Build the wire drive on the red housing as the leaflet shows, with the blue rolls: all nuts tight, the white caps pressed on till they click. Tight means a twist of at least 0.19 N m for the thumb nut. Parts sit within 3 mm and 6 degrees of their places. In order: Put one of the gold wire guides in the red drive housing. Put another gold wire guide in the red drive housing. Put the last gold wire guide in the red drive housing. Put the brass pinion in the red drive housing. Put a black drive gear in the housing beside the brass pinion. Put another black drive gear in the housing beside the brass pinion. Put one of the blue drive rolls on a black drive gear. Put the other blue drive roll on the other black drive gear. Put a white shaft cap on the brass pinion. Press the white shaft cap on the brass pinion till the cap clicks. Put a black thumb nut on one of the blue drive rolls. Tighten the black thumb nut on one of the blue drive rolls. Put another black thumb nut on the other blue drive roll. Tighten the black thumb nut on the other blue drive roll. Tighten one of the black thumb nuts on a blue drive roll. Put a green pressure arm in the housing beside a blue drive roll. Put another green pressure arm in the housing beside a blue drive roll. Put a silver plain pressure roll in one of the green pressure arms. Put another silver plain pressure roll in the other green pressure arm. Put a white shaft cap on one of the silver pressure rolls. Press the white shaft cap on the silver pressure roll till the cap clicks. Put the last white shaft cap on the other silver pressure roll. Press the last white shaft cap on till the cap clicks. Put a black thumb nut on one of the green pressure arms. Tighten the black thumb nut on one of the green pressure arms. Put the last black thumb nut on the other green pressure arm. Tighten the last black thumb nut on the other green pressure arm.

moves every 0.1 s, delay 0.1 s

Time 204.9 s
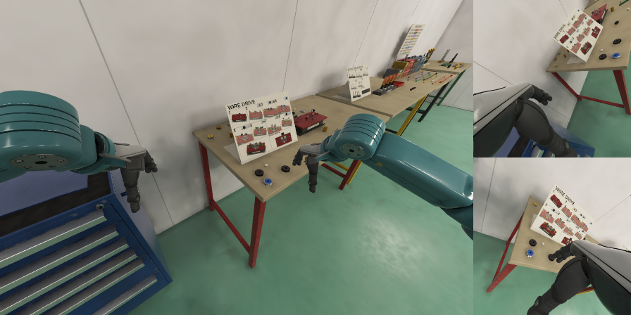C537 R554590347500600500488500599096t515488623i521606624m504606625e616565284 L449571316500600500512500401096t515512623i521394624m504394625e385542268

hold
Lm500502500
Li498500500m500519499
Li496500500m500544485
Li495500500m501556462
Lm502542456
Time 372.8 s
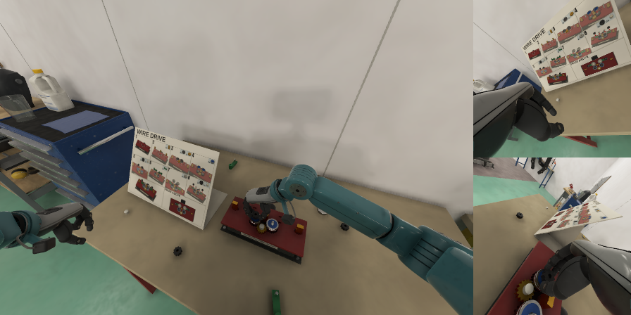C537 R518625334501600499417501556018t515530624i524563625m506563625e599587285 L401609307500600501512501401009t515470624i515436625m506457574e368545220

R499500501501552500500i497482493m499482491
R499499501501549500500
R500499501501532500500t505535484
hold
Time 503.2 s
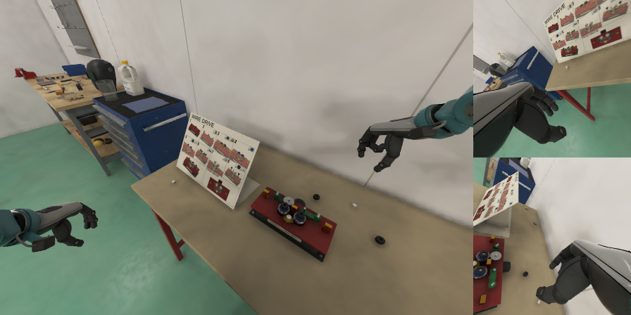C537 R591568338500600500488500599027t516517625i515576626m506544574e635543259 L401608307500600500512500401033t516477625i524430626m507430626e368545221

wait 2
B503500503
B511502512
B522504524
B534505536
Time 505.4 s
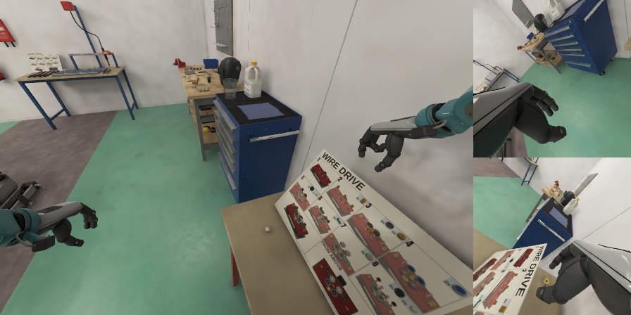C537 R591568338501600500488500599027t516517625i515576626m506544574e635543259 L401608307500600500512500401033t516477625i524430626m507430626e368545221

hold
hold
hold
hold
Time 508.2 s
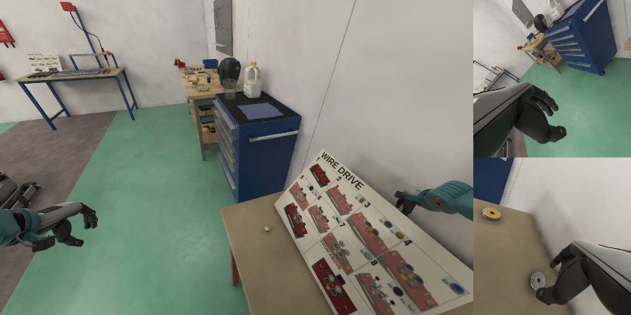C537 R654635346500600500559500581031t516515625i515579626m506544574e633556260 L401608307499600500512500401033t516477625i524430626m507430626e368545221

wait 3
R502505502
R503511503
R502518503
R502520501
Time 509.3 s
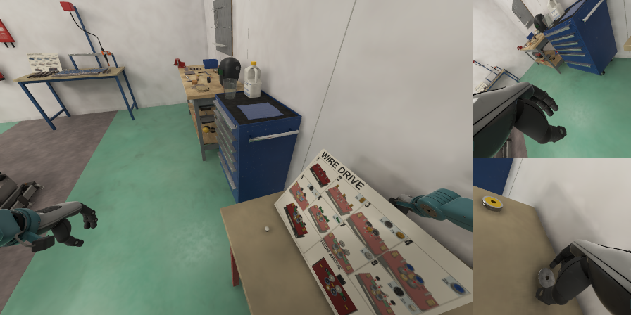C537 R654645347500600500559500581031t516515625i515579626m506544574e631561264 L401608307499600500512500401033t516477625i524430626m507430626e368545221

hold
hold
Rt500504500i500497500
Rt500506500i500495500
Ri500495500
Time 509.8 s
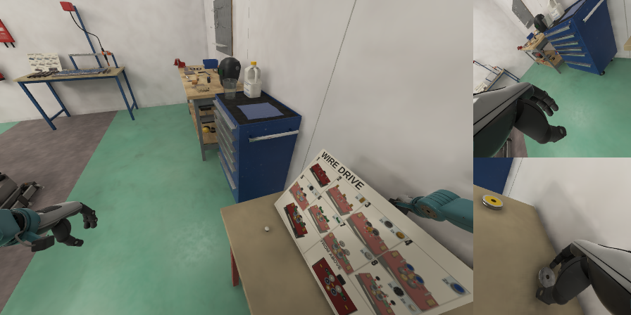C537 R655645347500600500559500581028t516517625i515577626m506544574e631561264 L401608307499600500512500401033t516477625i524430626m507430626e368545221

Rt500505500i500494500
Rt500504500i500494500
Rt499500500i500499500
Rt500507498i501492498m500500499
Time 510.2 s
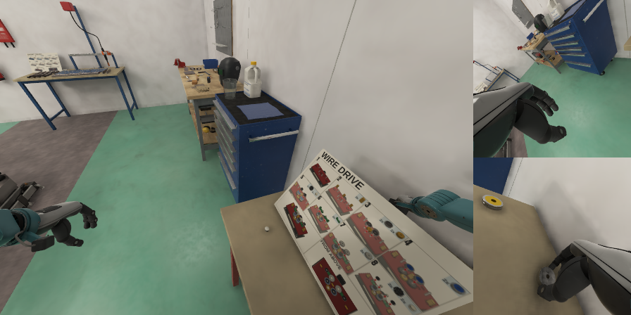C537 R655645347500600500559500581022t516521625i515573626m506544574e631561264 L401608307499600500512500401033t516477625i524430626m507430626e368545221

Rt501515496i502485496m500500497
R500499500t501520495i502480495
R500490501i502482495m500500497
R499479500500499500500t501519495i502481495m500500497
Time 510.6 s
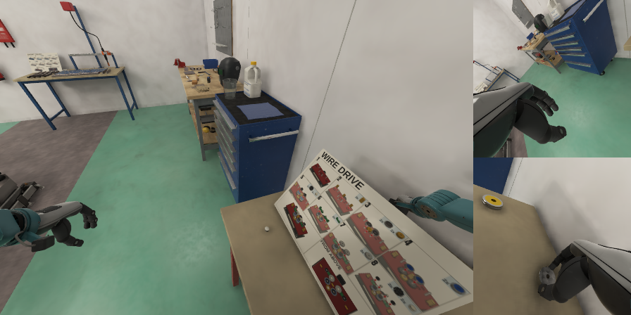C537 R654645347500600500559500581019t516523624i516571625m506544571e631561264 L401608307499600500512500401033t516477625i524430626m507430626e368545221

R496466499500496500500m500500497
R492456497500492500500m500500497
R483452494500489500500
R474455491500488500500m500500497
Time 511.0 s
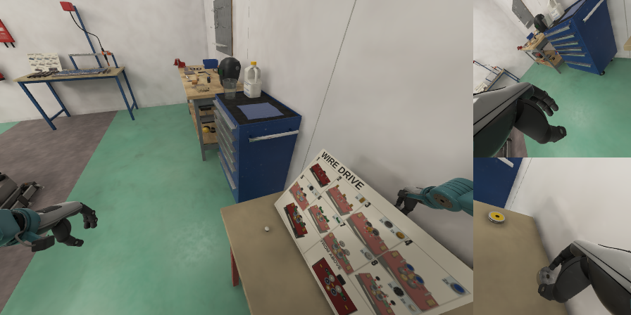C537 R652630346500600500552500585019t516523624i516571625m506544567e634554259 L401608307499600500512500401033t516477625i524430626m507430626e368545221

R467462488500488501500
R465470487499490501500
R471480489499493501500m500501498
R479488493500496500500
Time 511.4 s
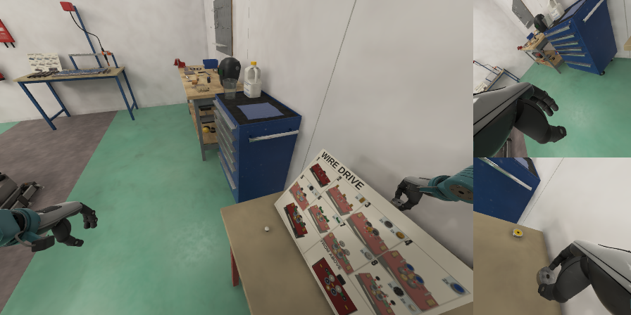C537 R639615341500600500539500592019t516523624i516571625m506544565e637544251 L401608307499600500512500401033t516477625i524430626m507430626e368545221

R488495496
R496498499500499501500
hold
R500500500
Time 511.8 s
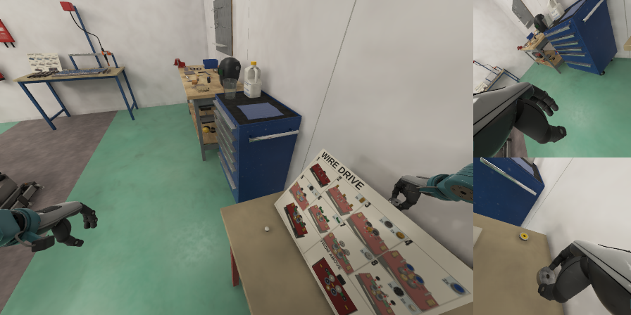C537 R635613339500600500536500593020t516523624i516571625m506545564e638541248 L401608307499600500512500401033t516477625i524430626m507430626e368545221

hold
B499500498
B498499492
B496499483
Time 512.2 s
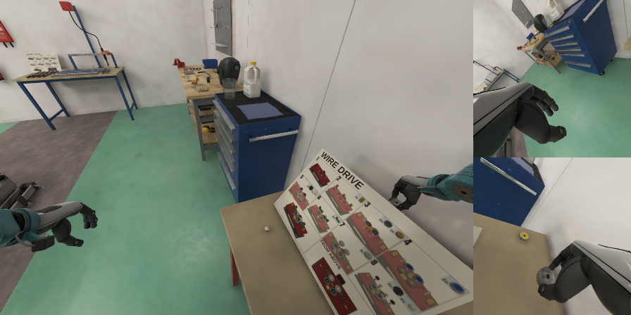C537 R635613339500600500536500593020t516523624i516571625m506545564e638541249 L401608307500600500512500401033t516477625i524430626m507430626e368545220

B495499474
B493498465
B491497457
B489497449
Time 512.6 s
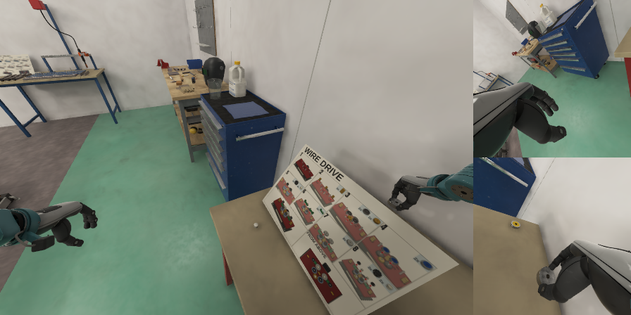C537 R635613339500600500536500593020t516523624i516571625m506545564e637541251 L401608307500600500512500401033t516477625i524430626m507430626e368545219

B488497443
B487497437
B486496432
B485496427
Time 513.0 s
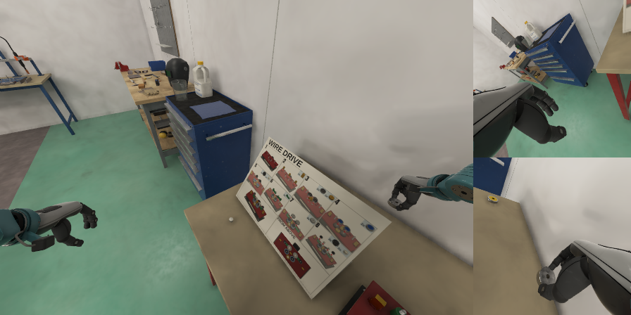C537 R635613339500600500536500593020t516523624i516571625m506545564e637541252 L401608307500600500512500401033t516477625i524430626m507430626e368545218

B484496423
B483496421
B483496420
B483496419
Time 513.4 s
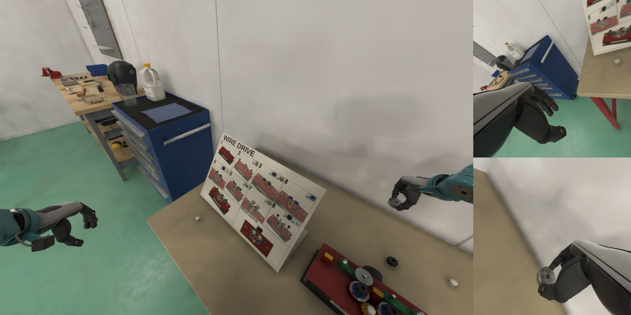C537 R635613339500600500536500593020t516523624i516571625m506545564e636541253 L401608307500600500512500401033t516477625i524430626m507430626e367545217

B483496420
B483496422
B484497424
B485497427
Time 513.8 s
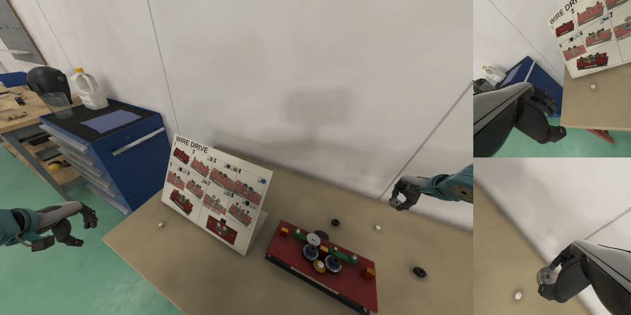C537 R635613339500600500536500593020t516523624i516571625m506545564e636541253 L401608307499600500512500401033t516477625i524430626m507430626e367545218

B486496432
B487496438
B488497444
B490498451
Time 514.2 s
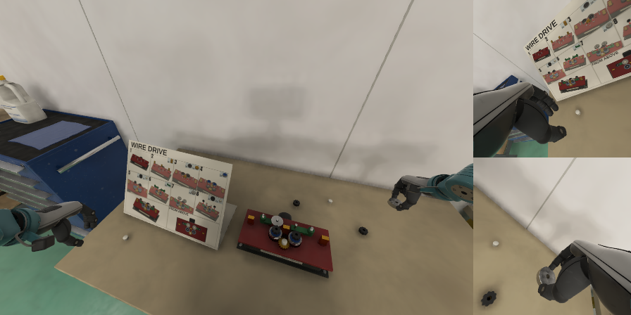C537 R635614339499600500536500593020t516523624i516571625m506545564e636541252 L401608307499600500512500401033t516477625i524430626m507430626e367545218

B492498458
B493498466
B495498475
B497499484
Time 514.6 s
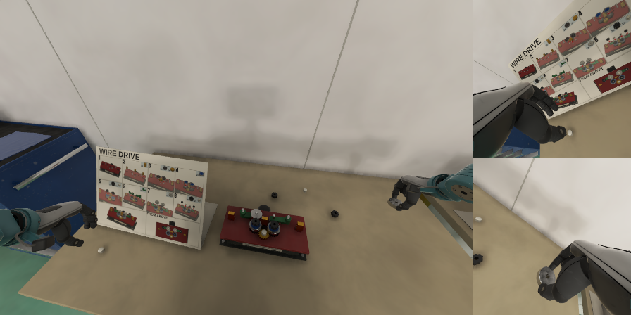C537 R635613339500600500536500593020t516523624i516571625m506545564e637541250 L401608307499600500512500401033t516477625i524430626m507430626e368545220

B498500492
hold
hold
hold
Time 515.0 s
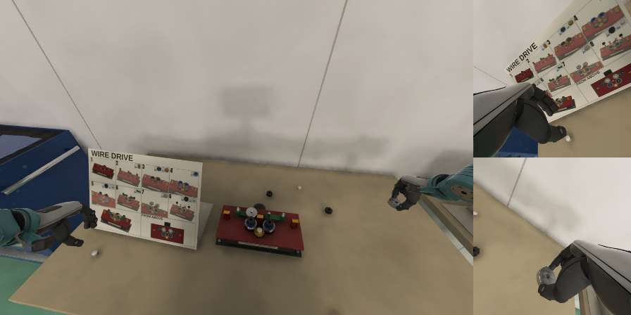C537 R635613339500600500536500593020t516523624i516571625m506545564e638541248 L401608307499600500512500401033t516477625i524430626m507430626e368545221

hold
hold
R490499500500498500500
R478499499500496500500
R464498499500493500500
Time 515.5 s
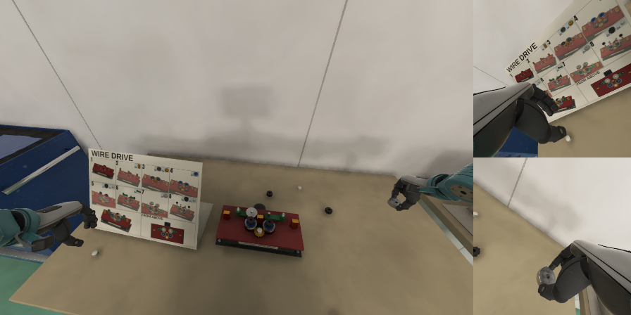C537 R634613339500600500535500594020t516523624i516571625m506545564e638541248 L401608307499600500512500401033t516477625i524430626m507430626e368545221

R453498499500490500500
R446498499500486500500
R443498499500484500500t502519495m500500499
R443498499500482500500
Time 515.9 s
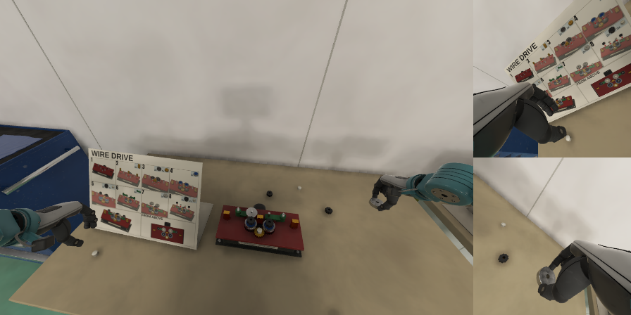C537 R616613339500600500522500598020t516523624i516571625m506545564e637543250 L401608307499600500512500401033t516477625i524430626m507430626e368545221

R444498499500481501500
R445499499500480501500
R446499499500480500500
R446499499500480500500
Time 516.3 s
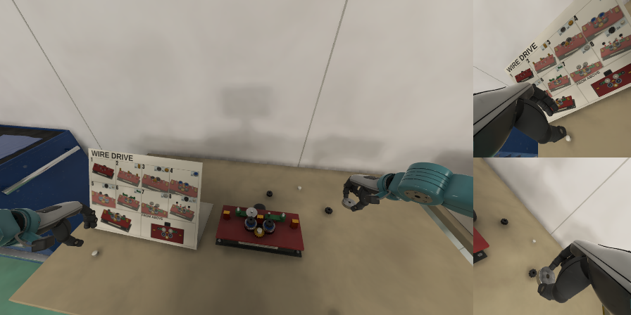C537 R592612338500600500495500600020t516523624i516571625m506545563e636548256 L401608307499600500512500401033t516477625i524430626m507430626e368545221

R447499499500480500500
R446500499499480501500
R445500499499481501500e485517528
R444501499500481500500
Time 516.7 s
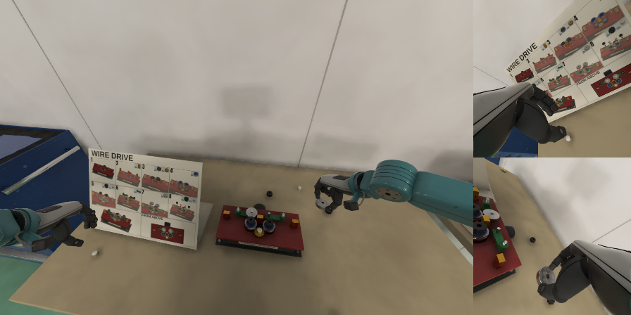C537 R570612337500600500466500594020t516523624i516571625m506545563e631556265 L401608307499600500512500401033t516477625i524430626m507430626e368545221

R444501499501482500500
R443504499500484501500
R445505499500485501500
R452509499500488500500
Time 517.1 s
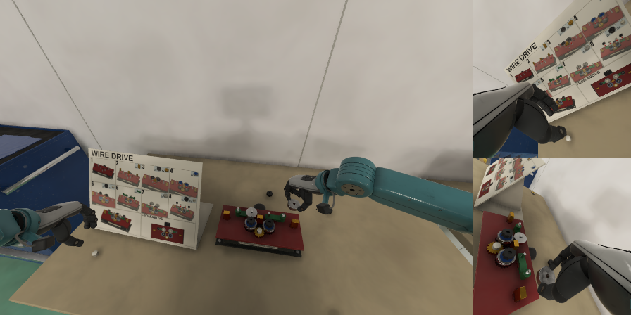C537 R546613337500600500444500583020t517523624i516571625m506545563e622564278 L401608307499600500512500401033t516477625i524430626m507430626e368545221

R462512499500492500500
R478515499500495500500
R492515500
R500511500
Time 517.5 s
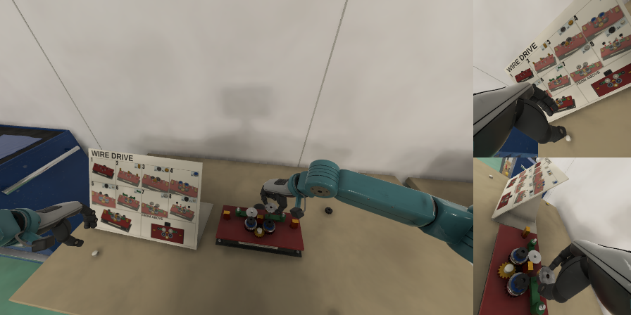C537 R530618336500600499433500574020t517523624i516571625m506545563e612571286 L401608307499600500512500401033t516477625i524430626m507430626e368545221

hold
hold
hold
R500500500
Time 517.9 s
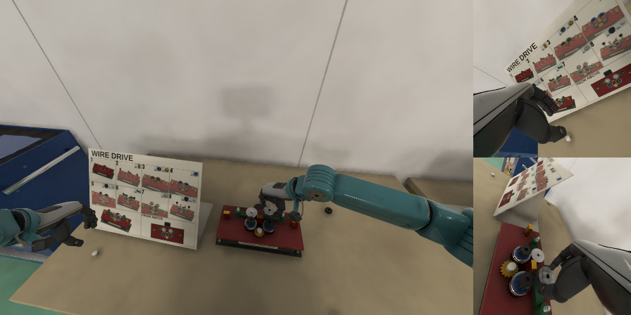C537 R530621336500600500433500574020t517523624i516571625m506545563e612572285 L401608307499600500512500401033t516477625i524430626m507430626e368545221

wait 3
R500502500t500518496
R500504500501500500500
R500506500
R500506500
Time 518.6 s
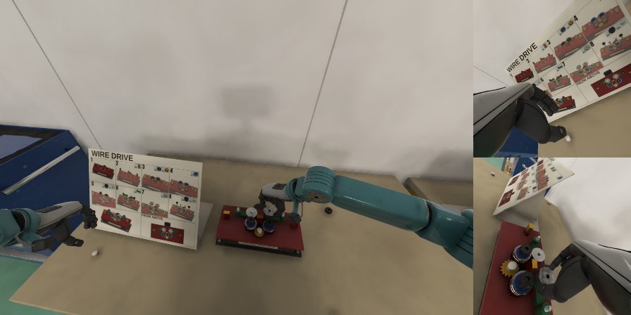C537 R530622336500600500433500574020t516523624i516571625m506545563e612573285 L401608307499600500512500401033t516477625i524430626m507430626e368545221

R500507500
R500509501
R500510501
R500510500
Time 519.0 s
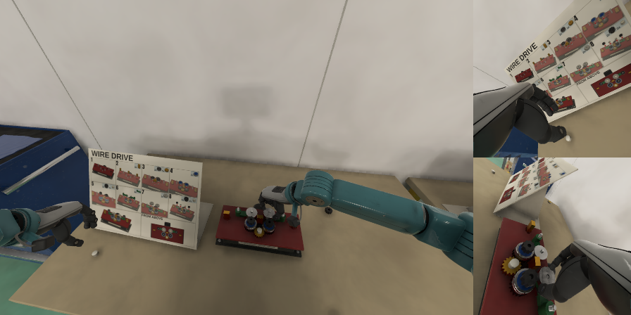C537 R530625337500600500433500574020t516523624i516571625m506545563e611574285 L401608307499600500512500401033t516477625i524430626m507430626e368545221

R500506499
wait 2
R500501500t500514497i501486497
Rt500505499i500495499
Rt500499500i500501500
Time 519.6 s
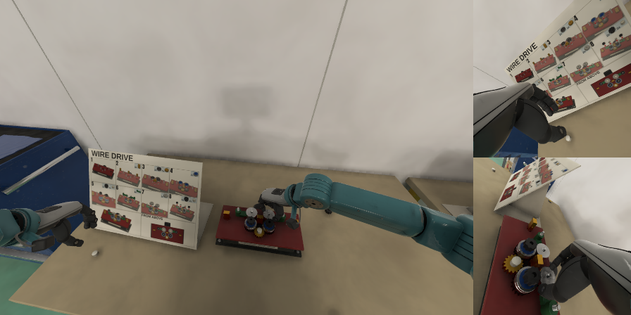C537 R530627336500600501433499574020t516523624i515571625m506545563e611575284 L401608307499600500512500401033t516477625i524430626m507430626e368545221

R500499500t500499500i501501500
R501491500500501500500t500498500i501501500e502493502
R503482500500502500500t500498500i500502500
R514478501500505500500t500496500i500503500m500500501
R527479504500509500500m500499505
